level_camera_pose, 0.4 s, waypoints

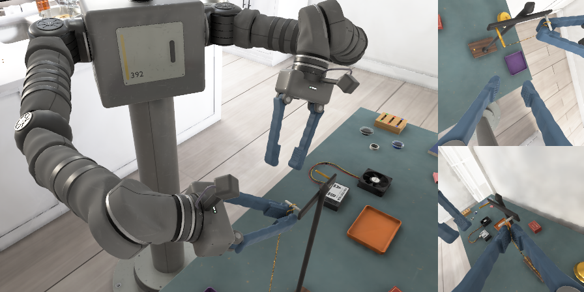R 110 422 393, 88 34 33, 27 22 -94, 1. L 130 412 533, -23 86 -45, -89 -37 -27, 40. Camera 746, 1 58 81, 100 -1 0
R528606348588534533527522406001 L533603383477586455411463473040

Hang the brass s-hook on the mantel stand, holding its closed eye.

R528606348588534533527522406000
